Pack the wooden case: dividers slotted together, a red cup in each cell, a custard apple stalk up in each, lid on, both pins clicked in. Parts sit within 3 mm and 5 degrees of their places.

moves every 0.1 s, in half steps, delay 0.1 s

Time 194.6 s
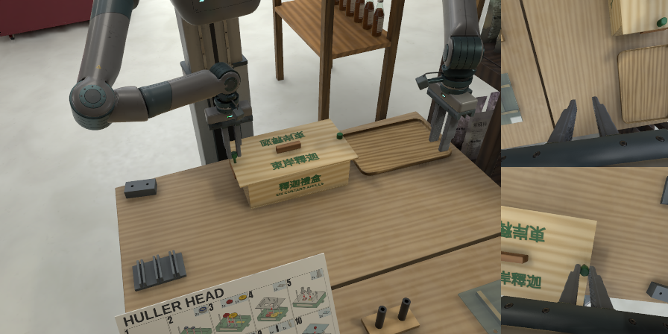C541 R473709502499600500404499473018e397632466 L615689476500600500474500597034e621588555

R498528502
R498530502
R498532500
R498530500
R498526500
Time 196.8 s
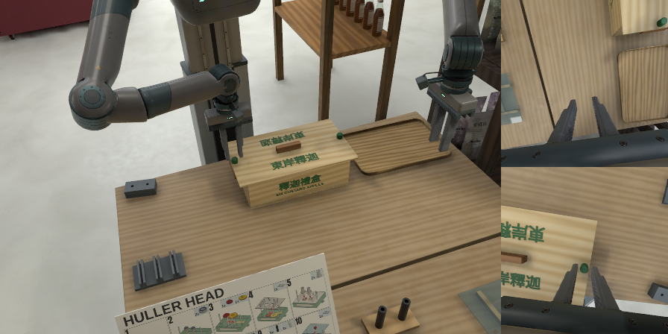C541 R473710502500600500404500473029e397632467 L615689476500600500474500597034e621588555

hold
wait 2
R498506502
R498514502
R498522502
R498524502
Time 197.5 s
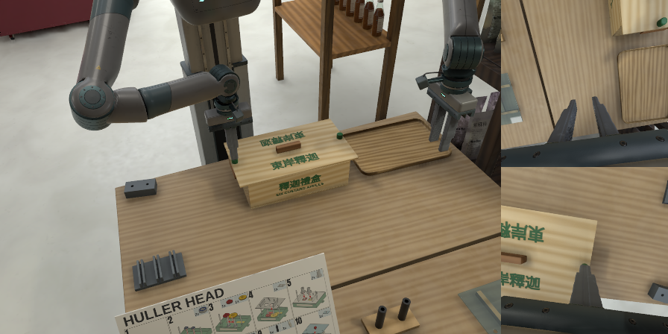C541 R473711502500600500404500473000e397633467 L615689476500600500474500597034e621588555

R498526500
R498532500
hold
hold
hold
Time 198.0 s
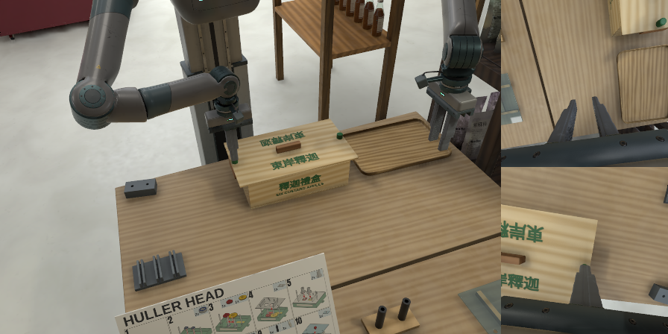C541 R473712502500600500404500473000e397633467 L615689477500600500474500597034e620588555

hold
hold
R498518500
R498498500
R500460500
R500418500500500500540
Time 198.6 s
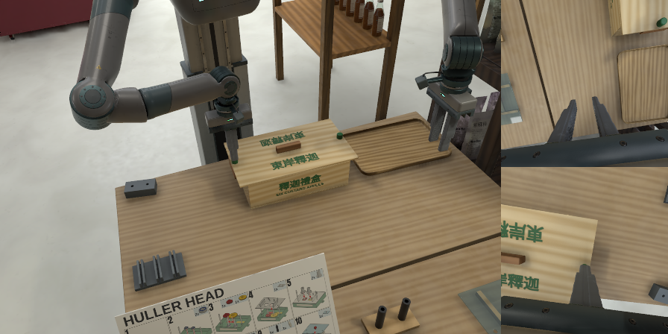C541 R473712502500600500404500473000e397633467 L615689477500600500474500597034e620588555

R500382502
R497378506
R495400503
R498430502
R498462500500500500500
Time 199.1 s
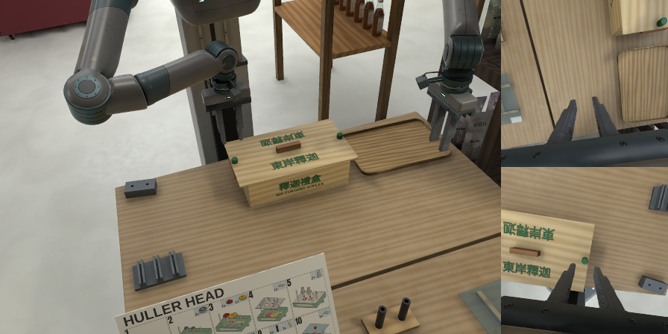C541 R473691502500600500404500473040e399624461 L615689476500600500474500597034e621588555

hold
hold
hold
hold
hold
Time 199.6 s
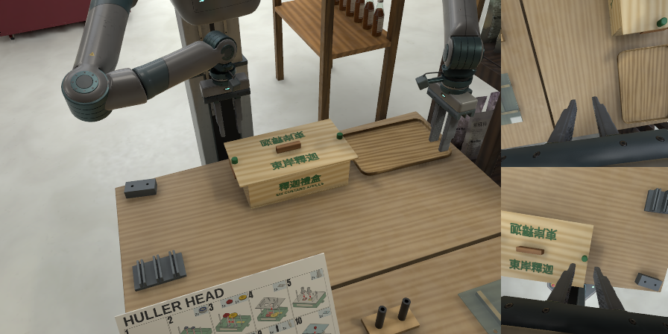C541 R473687502500600500404500473040e400621460 L615689476500600500474500597034e621588555

hold
hold
hold
hold
hold
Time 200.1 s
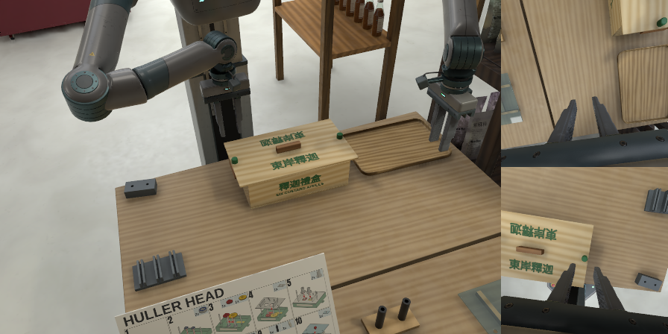C541 R473687502500600500404500473040e400621460 L615689476500600500474500597034e621588555

hold
hold
hold
hold
hold
hold
hold
R498498502
done
